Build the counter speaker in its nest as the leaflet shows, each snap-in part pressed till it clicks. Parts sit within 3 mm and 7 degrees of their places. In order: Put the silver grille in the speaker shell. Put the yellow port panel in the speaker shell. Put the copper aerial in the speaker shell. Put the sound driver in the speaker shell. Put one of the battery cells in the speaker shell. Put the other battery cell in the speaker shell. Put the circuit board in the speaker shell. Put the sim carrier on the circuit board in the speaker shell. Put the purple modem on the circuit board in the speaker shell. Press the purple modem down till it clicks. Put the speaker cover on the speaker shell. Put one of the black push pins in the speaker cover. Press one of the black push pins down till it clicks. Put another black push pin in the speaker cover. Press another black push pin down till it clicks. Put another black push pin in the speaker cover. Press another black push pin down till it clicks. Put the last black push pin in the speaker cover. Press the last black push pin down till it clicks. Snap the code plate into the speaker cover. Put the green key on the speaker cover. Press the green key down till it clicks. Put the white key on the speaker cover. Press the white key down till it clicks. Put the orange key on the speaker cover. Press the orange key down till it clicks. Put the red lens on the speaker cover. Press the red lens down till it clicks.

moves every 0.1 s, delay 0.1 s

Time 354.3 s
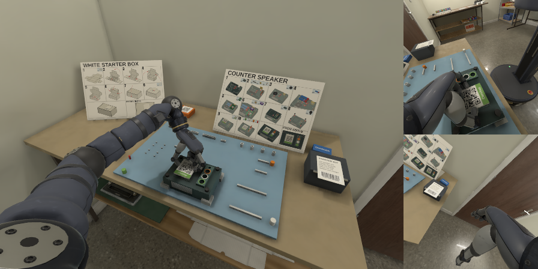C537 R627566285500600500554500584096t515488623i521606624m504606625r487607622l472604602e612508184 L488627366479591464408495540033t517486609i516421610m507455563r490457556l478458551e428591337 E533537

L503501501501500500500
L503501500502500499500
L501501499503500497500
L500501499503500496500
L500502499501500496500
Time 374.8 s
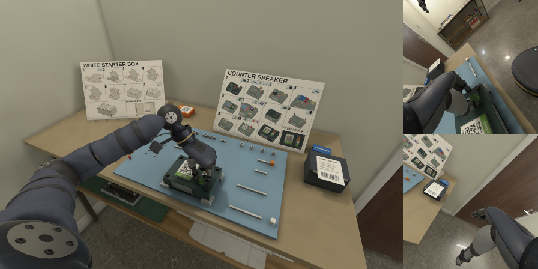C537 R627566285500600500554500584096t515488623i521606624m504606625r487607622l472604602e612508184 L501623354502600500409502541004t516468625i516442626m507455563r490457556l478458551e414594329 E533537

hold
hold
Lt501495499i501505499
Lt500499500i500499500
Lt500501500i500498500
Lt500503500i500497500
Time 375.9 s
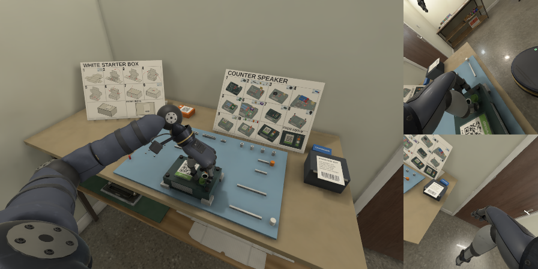C537 R627566285500600500554500584096t515488623i521606624m504606625r487607622l472604602e612508184 L501623353501600499409501541014t515473625i515433626m507455566r490459559l478460554e414594329 E533537

Lm500503505r500499504l501502503
L500497500i500501500m500500505
L500492500r500499503
L498489501m499500502r500500502l500500501
L493490502500500501500m499500501l500500501
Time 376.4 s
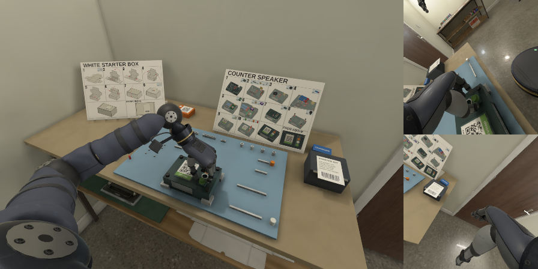C537 R627566285500600500554500584096t515488623i521606624m504606625r487607622l472604602e612508184 L501621353502600499409502541013t515473625i515434626m507456573r490459564l479462558e414593329 E533537

L490493503r500501501
L489497504501500501500r500501501l500499501
L491501503
L496505501
L500507501
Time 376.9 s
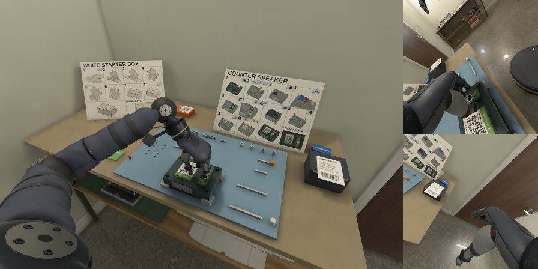C537 R627566285500600500554500584096t515488623i521606624m504606625r487607622l472604602e612508184 L497619355500600500409500541013t515473625i515434626m506457574r490460566l479461559e412591328 E533537

L501507501
L500506500
L499509501
L499512502i499498500
L499514502
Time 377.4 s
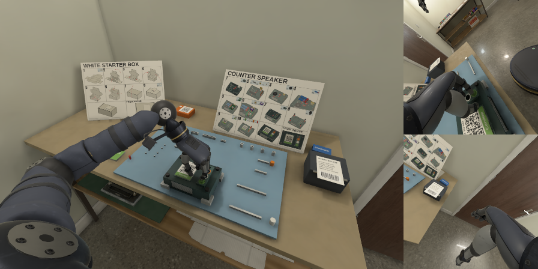C537 R627566285500600500554500584096t515488623i521606624m504606625r487607622l472604602e612508185 L497621356501600500409501541012t515473625i516435625m506457574r490460566l479461559e412592328 E533537

L500515502
L502515501
L501514500i499495502
L497514499i498492503
L494513500i498490503
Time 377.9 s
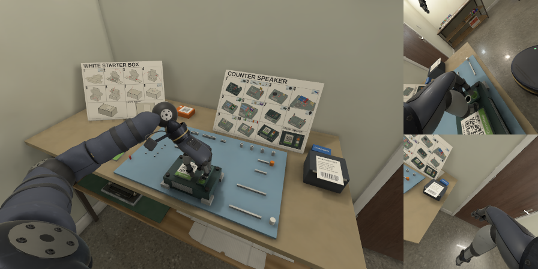C537 R627566285500600500554500584096t515488623i521606624m504606625r487607622l472604602e612508185 L498621356502600501409502541010t515473625i516439623m506457574r490460566l479461559e412592328 E533537

L493514501i498490503
L493514502i498490503
L494514505i498491503
L497515506i499492502
L501516506
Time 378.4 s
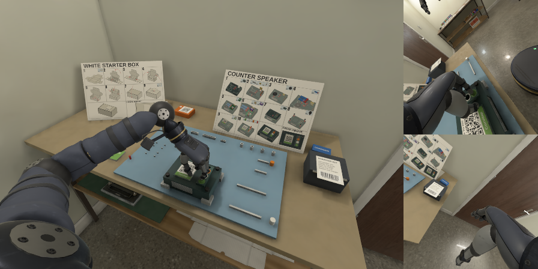C537 R627566286500600500554500584096t515488623i521606624m504606625r487607622l472604602e612508185 L496621357503600500409502541013t515473625i515433626m506456574r490460566l479461559e411592329 E533537

L503516505
L504516503
L504515501
L502515500i497491502
L500515500i497489502
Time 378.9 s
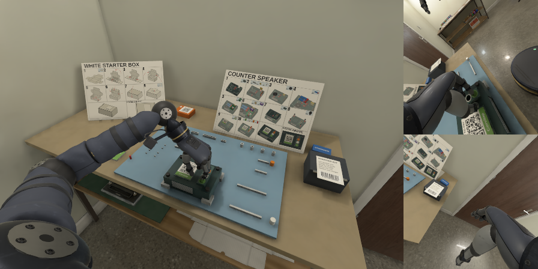C537 R627565286500600500554500584096t515488623i521606624m504606625r487607622l472604602e612508185 L498621356502600500409502541011t515473625i516438624m506456574r490460566l479461559e413593329 E533537

L497515501i497487503
L496515502i497485503
Li497485503
L498515502i497485502
hold
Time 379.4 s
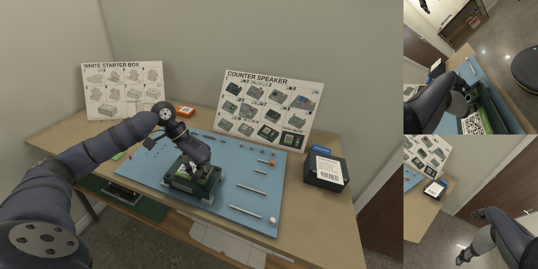C537 R627565286500600500554500584096t515488623i521606624m504606625r487607622l472604602e612508185 L497621356502600500409502541012t515473625i515436625m506456574r490460566l479461559e412592329 E533537

Li497485502
L500512501t500501500i497484502
L499507501
L500502500i497484502
L501498499
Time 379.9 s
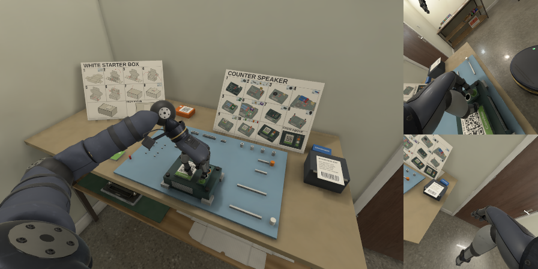C537 R627565285500600500554500584096t515488623i521606624m504606625r487607622l472604602e613508184 L497620356501600500409501541016t515474625i514429627m506456574r490460566l479461559e412592328 E533537

L504493497
L508486496i502508499
L517487491i502512498
L530492485i502511498
L541496481
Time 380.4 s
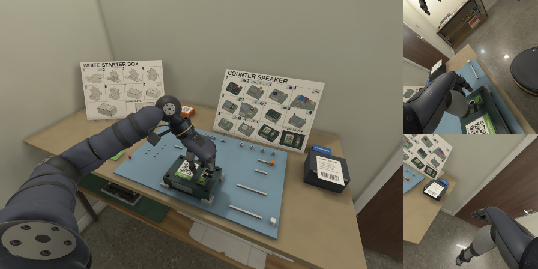C537 R627565285500600500554500584096t515488623i521606624m504606625r487607622l472604602e612508184 L505615351500600500409500541016t515474625i515430626m506457574r490460566l479461559e418593331 E533537

L546499478
L548501476
L548503476
L547504476
L547506477
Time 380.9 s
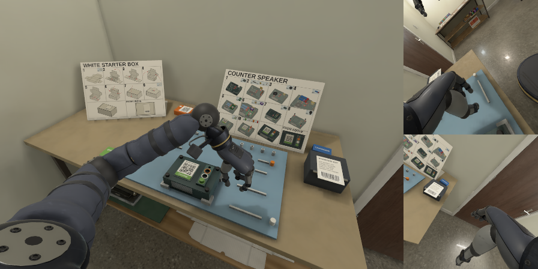C537 R627565285500600500554500584096t515488623i521606624m504606625r487607622l472604602e612508184 L531616339499600500409499541015t515474625i515432625m506457574r490460566l479461559e440600337 E533537

L545508478
L541510480
L534511483
L526512486
L518513491500499499500
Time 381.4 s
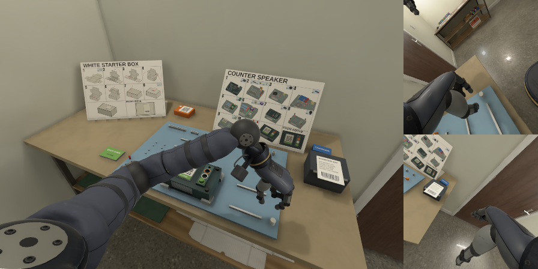C537 R627566285500600500554500584096t515488623i521606624m504606625r487607622l472604602e612508184 L551622329499600500409499541015t515474625i515432625m506457574r490460566l479461559e458604336 E533537

L509514495
L503510498
L500504500
L499501500
hold
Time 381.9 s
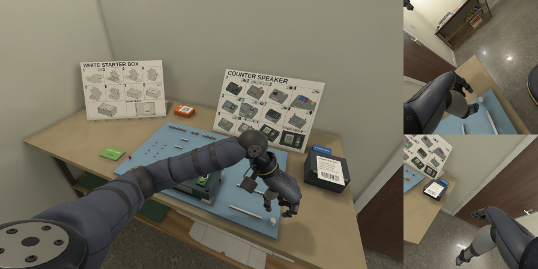C537 R627566285500600500554500584096t515488623i521606624m504606625r487607622l472604602e612508184 L554626327500600500409500540015t515474625i515432625m506457574r490460566l479461559e460606335 E533537

hold
L500500500
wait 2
L499507497
L498514495
L498517496
L499517499
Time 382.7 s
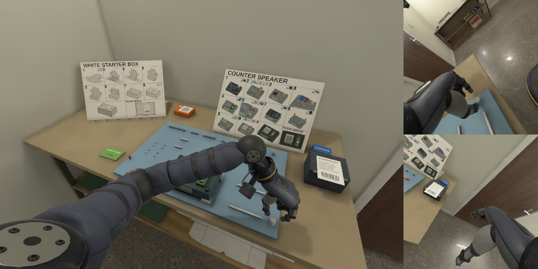C537 R627566285500600500554500584096t515488623i521606624m504606625r487607622l472604602e612508184 L553631326500600500409500540015t515474625i515432625m506457574r490460566l479461559e458609333 E533537

L499515500
L500510500
L500505500
hold
hold
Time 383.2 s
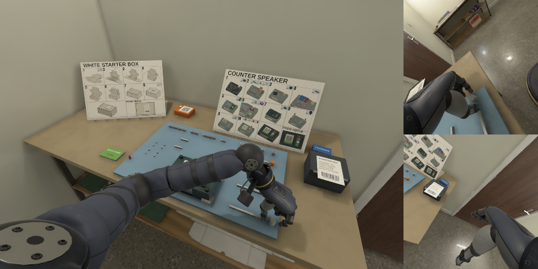C537 R627566285500600500554500584096t515488623i521606624m504606625r487607622l472604602e612508184 L553636326500600500409500540015t515474625i515432625m506457574r490460566l479461559e457610332 E533537

hold
Lt500494499i500504500
hold
Lt500495500i500505500
Lt500497500i500505500
Lt500497500i500505500
Lt499496500i500505500
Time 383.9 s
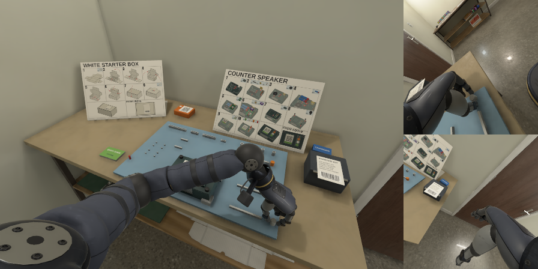C537 R627566285500600500554500584096t515488623i521606624m504606625r487607622l472604602e612508184 L553636326500600500409500540005t515468624i516439626m506457574r490460566l479461559e457610332 E533537

Lt500499500i500502500
Lt501495498i501505498m500500499r500500499
Lt501491497i501510497m500500497r500500497l501500497
Lt501490497i501509497
Lt501490497i502510497m500500497r500500497
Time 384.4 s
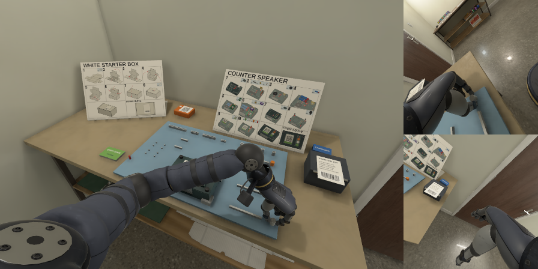C537 R627566285500600500554500584096t515488623i521606624m504606625r487607622l472604602e612508184 L553635326500600500409500540003t515467624i516441625m506456572r490460563l479461557e457610332 E533537

Lm500500497r500500497l501500498
Lm500500497l500500498
Lt501490497m500500497r500500497l500500498
L500497500t501491498i501508498m500500497l500500498
L500492500t501495499i500505499m500500497r500499498l500499498
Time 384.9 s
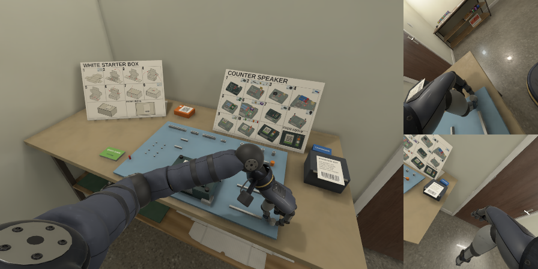C537 R627566285500600500554500584096t515488623i521606624m504606625r487607622l472604602e612508184 L553635326500600500409500540003t515466624i516440626m506456567r491460559l479461554e457610332 E533537

L498487501500500501500i500504499l500499499
L494484504t501496499m501500500r499498500l500499500
L487481509501500502500i500505498m500500501r499499501l500500501
L477480515501500503500m500500502
L469480521501501503500
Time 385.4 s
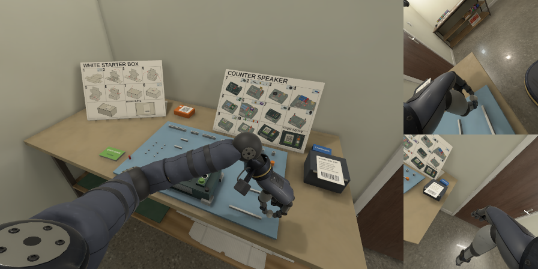C537 R627566285500600500554500584096t515488623i521606624m504606625r487607622l472604602e612508184 L547626330497600501409497540004t516467624i516440626m506456567r490458559l478460554e454605336 E533537

L463482525502501504500t500495499r500500501l500500501
L460485526502500504500t500494498i501506498
L459487527501500504500t500493498i501507498m500500499r500500499l501500500
L459490528501500505500l501499499
L460492528502500505500t501492498i501508498m500500498r500499498l500499498
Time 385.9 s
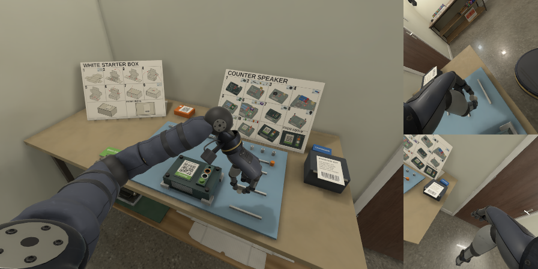C537 R627566285500600500554500584096t515488623i521606624m504606625r487607622l472604602e612508184 L525618344490599504409489541003t515467624i516440625m506456567r490458559l479460554e439597338 E533537

L462494526502500504500t501491497i501509497m500499497r500499498
L464496524501500504500r500499498l500499498
L469500520501500504500
L475503517501501503500m500500499r500499499
L483506512501501503500
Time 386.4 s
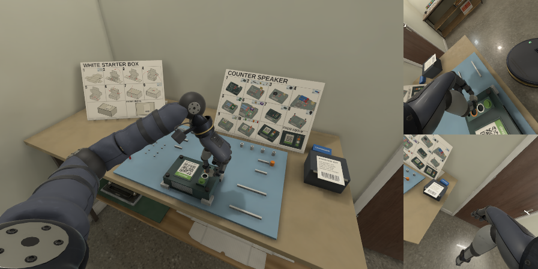C537 R627566285500600500554500584096t515488623i521606624m504606625r487607622l472604602e612508184 L507617357484598507410482541004t515467624i516441625m506455564r490457557l478458551e427592337 E533537

L491509506
L497508502
L499504500
L500501500
hold
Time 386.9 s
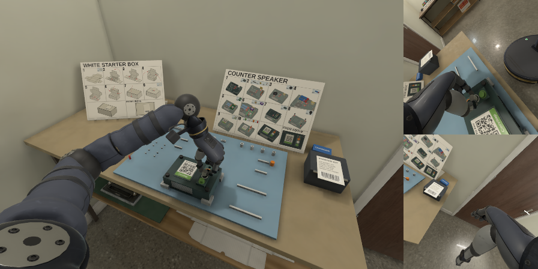C537 R627566285500600500554500584096t515488623i521606624m504606625r487607622l472604602e612508184 L504620358482598508411480541004t515467624i516441625m507455563r490457556l478458551e425592336 E533537

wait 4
L500500500500499501500
hold
L499503501501499501500
L499505500
L500504500
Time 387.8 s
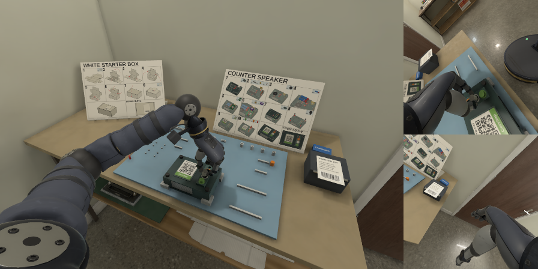C537 R627566285500600500554500584096t515488623i521606624m504606625r487607622l472604602e612508184 L504621359480598508411479539004t515467624i516441625m507455563r490457556l478458551e425592336 E533537

L501503500
L502502499
L503501498499500499500
L501500499497500494500
L497501501494500488500
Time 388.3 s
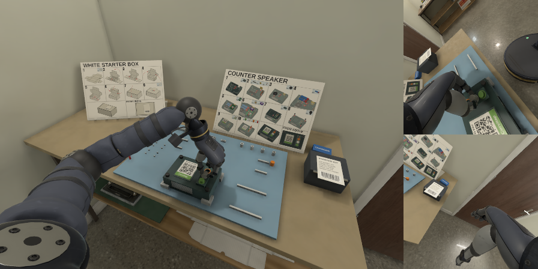C537 R627566285500600500554500584096t515488623i521606624m504606625r487607622l472604602e612508184 L505622358482598507410481540004t515467624i516441625m507455563r490457556l478458551e425593335 E533537

L494502502493500485500e481501490
L494502502494500486500
L497501502t501492498i501507498
L499502501t501496499i501504499m500500501r500501500l501501501
L500501500500500501500m500501502r500501502l501501502
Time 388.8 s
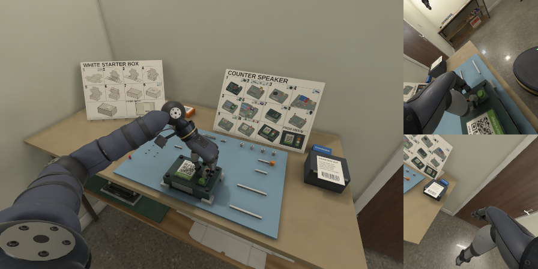C537 R627565285500600500554500584096t515488623i521606624m504606625r487607622l472604602e612508184 L504623359502600498409502540004t515467624i516440625m507455563r490457556l478458551e418594331 E533537

Lm500501503
Lt500495499r500501502l500501502
hold
L500501500m500500501
hold
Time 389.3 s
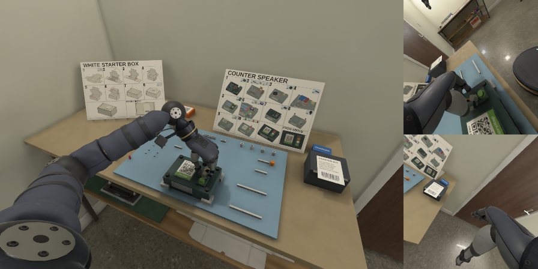C537 R627565285500600500554500584096t515488623i521606624m504606625r487607622l472604602e612508184 L504623359501600498408502540004t515467624i516440625m507456566r490458559l478460554e418593331 E533537

Lt501494499i500505499
Lt501493498i500506498
Lt501494499i501505499m500500499
Lt500498499i500502499m500500499
Lt500501500i500499500m500500501
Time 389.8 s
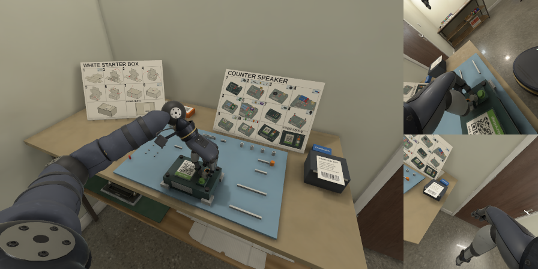C537 R627565285500600500554500584096t515488623i521606624m504606625r487607622l472604602e612508184 L504623359501600498409502540004t515467624i516440625m507456566r490459559l478460554e418593331 E533537

Lt500502500i500498500m500500501
Lt500503500i500496500
Lt500504500i500495500
Li500495500
Lm500500502r500500502l500500502
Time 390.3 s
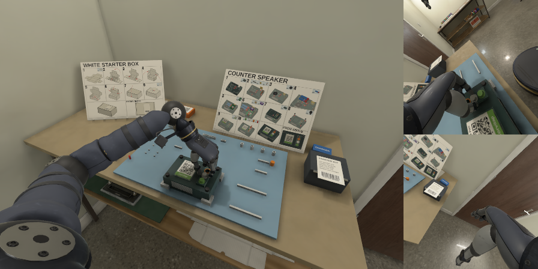C537 R627565285500600500554500584096t515488623i521606624m504606625r487607622l472604602e612508184 L504623359501600498409502540010t515471624i516436625m507456567r490459559l478460554e418594331 E533537

L500498500i499498500r500501504
L499491500i499499500m500500502r500501505
L497484501501500500500m500500502r500501503l500500502
L491487504502500501500m500500502r500500502
L487495506m500500502r500500502l500500502
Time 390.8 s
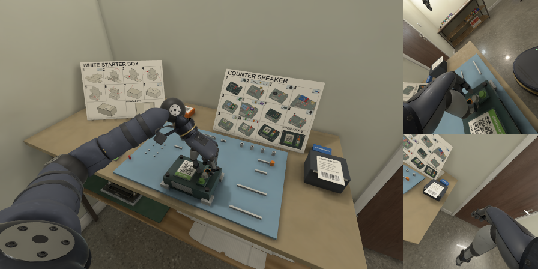C537 R627565285500600500554500584096t515488623i521606624m504606625r487607622l472604602e612508184 L502619359501600499409501540012t515472624i515433625m507456570r490460564l478460557e417591332 E533537

L491503504m499500502
L496506502m499500502
L500507501m500500502l501501502
L501507500m500500502
L500507500
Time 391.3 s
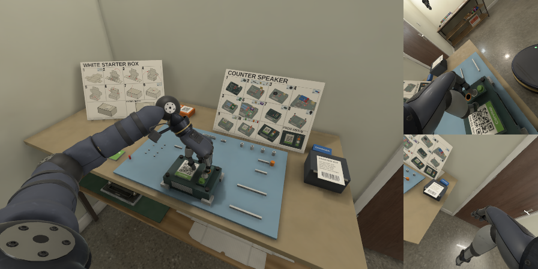C537 R627565285500600500554500584096t515488623i521606624m504606625r487607622l472604602e612508184 L499620361501600500408501540012t515473624i515434625m506457573r490460566l479461559e416591331 E533537

L499510501500500501500
L499512502
L499514502i499499501
L501515501i499498502
L502515500i499497502
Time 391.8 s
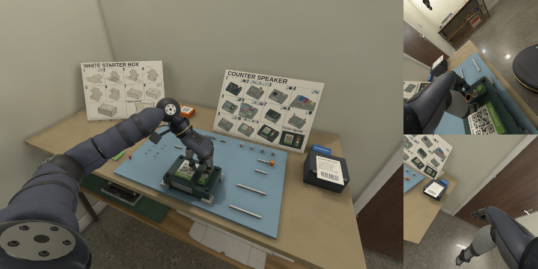C537 R627566286500600500554500584096t515488623i521606624m504606625r487607622l472604602e612508185 L500621362502600500409502540011t515473624i516437624m506457574r490460566l479461560e416592332 E533537

L499514499i499494503
L495514499i499491503
L493514500i498490503
L492515501i499490502
L494515503i499491502
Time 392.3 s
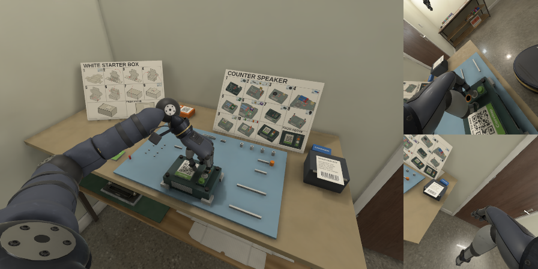C537 R627566285500600500554500584096t515488623i521606624m504606625r487607622l472604602e612508185 L500621361502600501408502540011t515473624i515436625m506457574r490460566l479461560e415592331 E533537

L496516504i499492502
L499516505
L501516505
L504516504i499495501
L505516503
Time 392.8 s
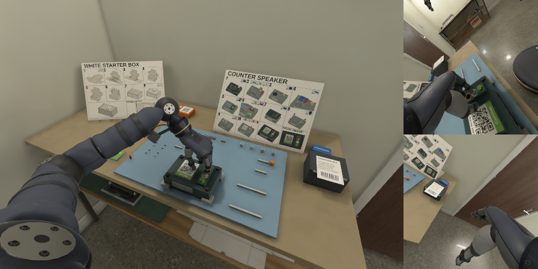C537 R627565286500600500554500584096t515488623i521606624m504606625r487607622l472604602e612508186 L500621363503600500409503541012t515473624i516434626m506457574r490460566l479461560e417592332 E533537

L503516501
L501516499i497490501
L498515500i497488502
L496515502i497486502
L496515503i497486503
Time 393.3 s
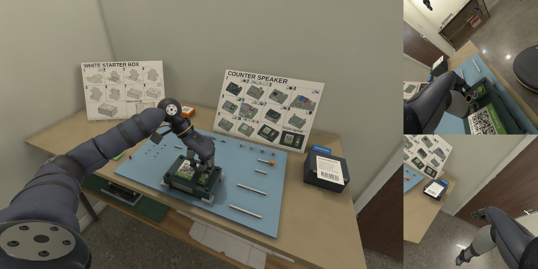C537 R627565286500600500554500584096t515488623i521606624m504606625r487607622l472604602e612508185 L500621361502600500409502540010t515473624i516438624m506457574r490460566l479461560e416592332 E533537

Li497486503
Li497486503
L499515502i497486502
L499514502t500501500i497485502
L499510501i498485502
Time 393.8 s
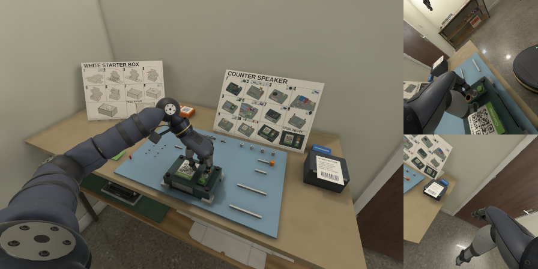C537 R627565286500600500554500584096t515488623i521606624m504606625r487607622l472604602e612508185 L500621362502600500409502540012t515472624i515435625m506456574r490460566l479461560e416592332 E533537

L500504500i498485502
L500500500i498485501
L502496499
L507489501501498501500i500502499
L513485504501496500500i501511499
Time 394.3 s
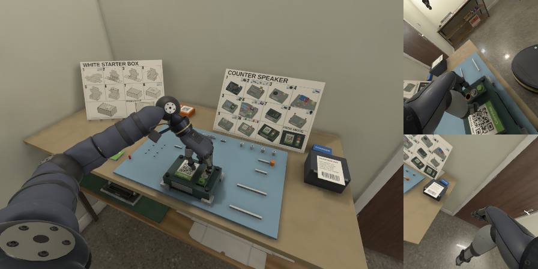C537 R627565285500600500554500584096t515488623i521606624m504606625r487607622l472604602e612508184 L500619361500600500408500540020t515473624i513420627m506457574r490460566l479461560e417591331 E533537

L525489509500494500500i501511499
L537494513500492500500i501507499
L545498516500491500500
L549499518500490500500i500502500
L551501518501490500500
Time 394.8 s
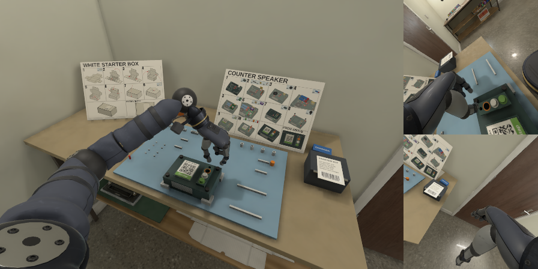C537 R627565285500600500554500584096t515488623i521606624m504606625r487607622l472604602e612508184 L518615367500600499404500527014t515474624i515432625m506457574r490460566l479461560e436593339 E533537

L551502517501490500500i500501500
L550504518501490500500
L550505518501490500500
L550506518501490499500
L549507517501490499500
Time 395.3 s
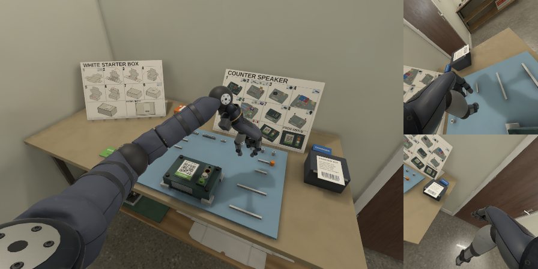C537 R627565285500600500554500584096t515488623i521606624m504606625r487607622l472604602e612508184 L546617377499600499400499508014t515473624i515432625m506457574r490460566l479461560e462592343 E533537

L545509516501491499500
L539510514501491500500
L532511512501492500500
L524513509501494499500
L514514506501496499500
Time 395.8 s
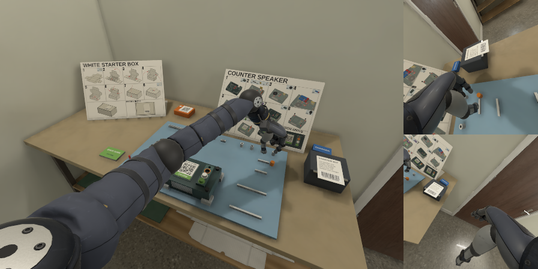C537 R627565285500600500554500584096t515488623i521606624m504606625r487607622l472604602e612508184 L567622385499600499400499493014t515473624i515432625m506457574r490460566l479461560e482587340 E533537

L506512503501497499500
L502507502
L500503500
hold
hold
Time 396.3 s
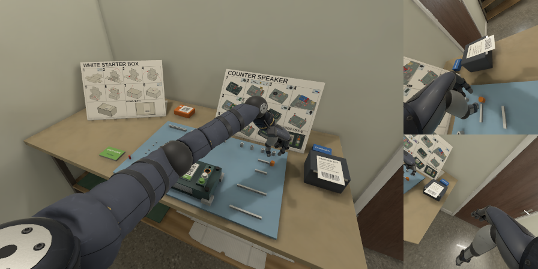C537 R627565285500600500554500584096t515488623i521606624m504606625r487607622l472604602e612508184 L570626386500600500401500489014t515473624i515432625m506457574r490460566l479461560e483588340 E533537

L500500500
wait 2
L500502499500493500500
L501505497500486500500e490506501
L500508497500484500500
L500508498500483500500
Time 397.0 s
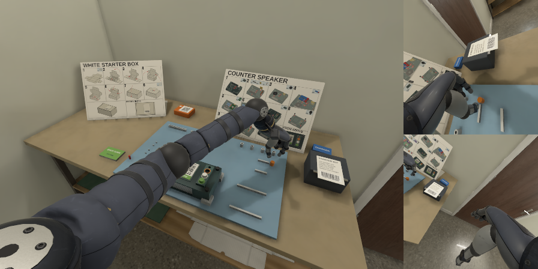C537 R627566285500600500554500584096t515488623i521606624m504606625r487607622l472604602e612508184 L570628386500600500403500476014t515473624i515432625m506457574r490460566l479461560e480591340 E533537

L500512498500485500500
L500515499500488500500
L499515499500493500500
L500511500
L500506500
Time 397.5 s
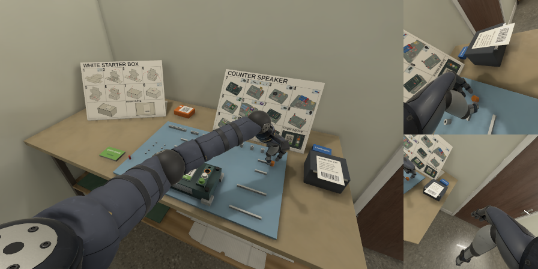C537 R627566285500600500554500584096t515488623i521606624m504606625r487607622l472604602e612508184 L570634385500600500410500456014t515473624i515432625m506457574r490460566l479461560e478595338 E533537

hold
hold
hold
Lt500495500i500505500
hold
Lt500495500i500505500
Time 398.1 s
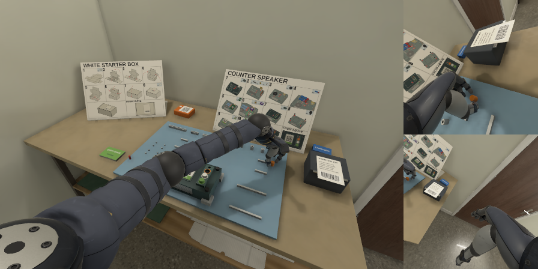C537 R627566285500600500554500584096t515488623i521606624m504606625r487607622l472604602e612508184 L570635385500600500410500456010t515471624i515435626m506457574r490460566l479461560e479596338 E533537

Lt500495500i501505500
Lt500496500i501505500
hold
Lt500496498i500505498r500500499l500500499
Lt501492497i501508497m500500497r500500497l500500497
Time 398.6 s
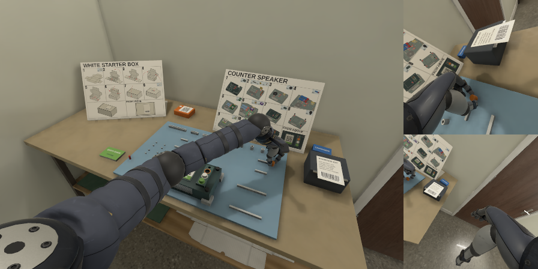C537 R627566285500600500554500584096t515488623i521606624m504606625r487607622l472604602e612508184 L570635385500600500410500456004t515467625i516439626m506457574r490460566l479461560e479596338 E533537

Lt501490497i501510497l501500497
Lt501489497m500500497r500500497
Lt501490497m500500497r500500497l501499497
Lm500500497r500500497
Lm500500497r500500497l500500498
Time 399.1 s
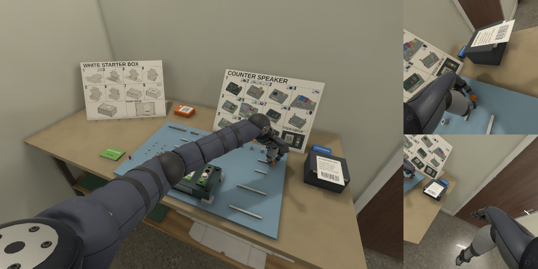C537 R627566285500600500554500584096t515488623i521606624m504606625r487607622l472604602e612508184 L570635385500600500410500456003t515466624i516440626m506456570r490460562l479460555e479596338 E533537

Lm500500497r500500497l500500498
L500497500
L500493500m500500497r500499498l500499498
L497488499500502501500
L493484498500504501500
